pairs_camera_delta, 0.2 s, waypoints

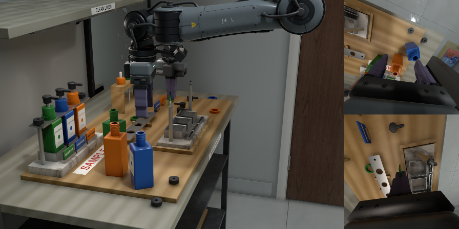R -2 -66 1527, 0 94 35, 96 10 -26, 3. L -70 -19 1136, 0 94 34, -12 34 -93, 72. Base. Camera 580, 0 -94 -34

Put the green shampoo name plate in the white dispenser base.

R: position x=+19 y=+22 z=-52 rotation rx=-0.2 ry=+0.0 rz=-0.1 grip=-2 | L: position x=+0 y=+0 z=+0
